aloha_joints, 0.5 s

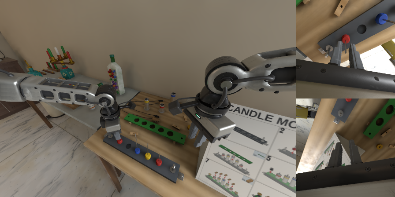R joints 120 24 -110 116 -67 73 -42, 347 -54 960, 0 0 -100, 82 58 0, 18. L joints 102 62 -116 125 -94 74 7, 352 242 849, 1 -1 -100, -81 -58 0, 17. Torso joints 357. Base. Camera 124 27 1247, 78 25 -58, 30 -95 0
[1.788, 1.090, -2.023, 2.179, -1.639, 1.295, 0.124, 0.16, 2.100, 0.423, -1.925, 2.016, -1.172, 1.273, -0.739, 0.16, 0.357, 0.000, 0.000, 0.000]

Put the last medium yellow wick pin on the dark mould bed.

[1.892, 1.125, -1.935, 2.178, -1.501, 1.425, 0.028, 0.20, 2.100, 0.423, -1.925, 2.016, -1.172, 1.274, -0.739, 0.16, 0.357, 0.000, 0.000, 0.000]
